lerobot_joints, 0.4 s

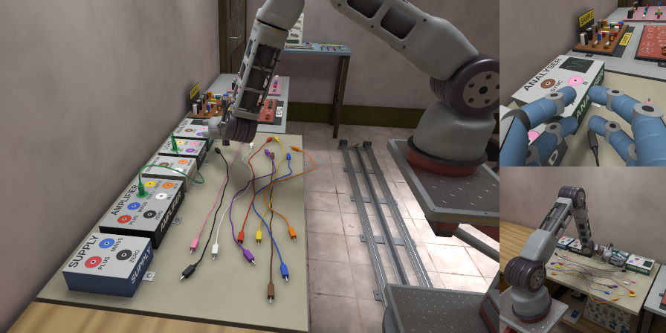R joints -1 55 109 -109 61 -102, 876 -195 94, 42 -82 -38, -90 -43 -8, 12, tips 18 -14 147, 18 14 146, -18 13 146, -18 -14 146. Torso joints 467. Base. Camera 659 776 514, 9 -86 -49, -99 -11 2
{"j1.pos": -1.2, "j2.pos": 54.7, "j3.pos": 108.6, "j4.pos": -108.6, "j5.pos": 61.0, "j6.pos": -102.3, "grip.pos": 9, "thumb_x.pos": 18.4, "thumb_y.pos": -13.9, "thumb_z.pos": 146.8, "index_x.pos": 18.4, "index_y.pos": 13.8, "index_z.pos": 146.2, "middle_x.pos": -18.4, "middle_y.pos": 13.5, "middle_z.pos": 146.5, "ring_x.pos": -18.4, "ring_y.pos": -13.6, "ring_z.pos": 146.3, "t1.pos": 466.8, "forward.pos": 0.0, "left.pos": 0.0, "turn_left.pos": 0.0}

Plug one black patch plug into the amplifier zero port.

{"j1.pos": -1.4, "j2.pos": 59.9, "j3.pos": 108.7, "j4.pos": -114.5, "j5.pos": 66.9, "j6.pos": -101.2, "grip.pos": 9, "thumb_x.pos": 18.4, "thumb_y.pos": -14.9, "thumb_z.pos": 146.8, "index_x.pos": 18.4, "index_y.pos": 14.1, "index_z.pos": 146.3, "middle_x.pos": -18.4, "middle_y.pos": 13.8, "middle_z.pos": 146.6, "ring_x.pos": -18.4, "ring_y.pos": -13.5, "ring_z.pos": 146.3, "t1.pos": 466.8, "forward.pos": 0.0, "left.pos": -0.1, "turn_left.pos": 0.0}
